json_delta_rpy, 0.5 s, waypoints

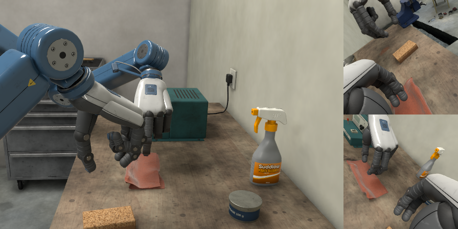R 650 -197 158, -9 11 -99, 81 59 -1, 51, tips 22 30 176, 34 103 178, 9 102 178, -14 57 93, -30 55 85. L 707 70 83, -4 0 -100, -8 100 1, 50, tips 21 -31 177, 34 -102 178, 9 -102 178, -14 -57 94, -30 -55 84. Camera 762 -856 469, 3 95 -30, 100 -2 4

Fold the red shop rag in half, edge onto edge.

{"right": {"position": {"x": 0.7, "y": -0.3, "z": -0.6}, "rotation": {"roll": 0.1, "pitch": 0.0, "yaw": -0.1}, "thumb": {"thumb_x": -0.1, "thumb_y": 0.3, "thumb_z": 0.0}, "index": {"index_x": 0.0, "index_y": -0.8, "index_z": -0.1}, "middle": {"middle_x": -0.1, "middle_y": -0.4, "middle_z": 0.0}, "ring": {"ring_x": -0.1, "ring_y": -0.1, "ring_z": 0.0}, "little": {"little_x": 0.3, "little_y": 0.0, "little_z": 0.0}}, "left": {"position": {"x": 2.1, "y": 0.3, "z": -60.7}, "rotation": {"roll": -0.5, "pitch": -0.9, "yaw": -0.2}, "thumb": {"thumb_x": 0.0, "thumb_y": -0.2, "thumb_z": 0.0}, "index": {"index_x": 0.0, "index_y": 0.6, "index_z": 0.5}, "middle": {"middle_x": 0.0, "middle_y": 0.4, "middle_z": -0.4}, "ring": {"ring_x": -0.9, "ring_y": -0.2, "ring_z": 0.1}, "little": {"little_x": 0.5, "little_y": 0.0, "little_z": -0.2}}}
